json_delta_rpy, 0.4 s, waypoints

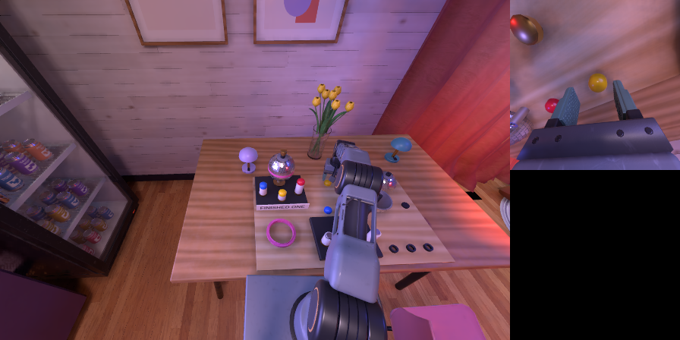R 640 -200 63, -1 0 -100, 28 96 0, 56. Base. Camera 21 168 776, 68 1 -73, 2 -100 0

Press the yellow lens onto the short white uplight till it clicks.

{"arm": {"position": {"x": 6.0, "y": 3.5, "z": -2.1}, "rotation": {"roll": 0.0, "pitch": -0.4, "yaw": 0.0}}}
